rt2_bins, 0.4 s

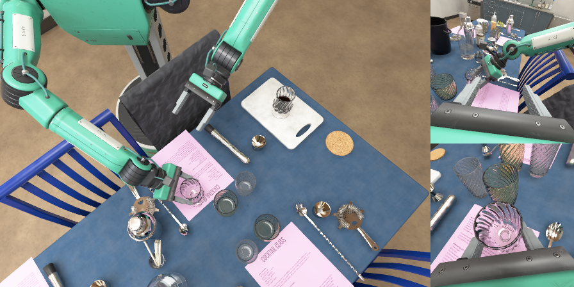R 647 320 77, 10 70 -71, 99 -16 -1, 64. L 471 319 259, 74 -53 -41, -58 -82 1, 82. Camera 848 462 974, -39 -8 -92, -6 100 -6

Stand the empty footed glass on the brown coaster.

0 128 128 135 128 128 128 129 128 128 128 128 128 128 65
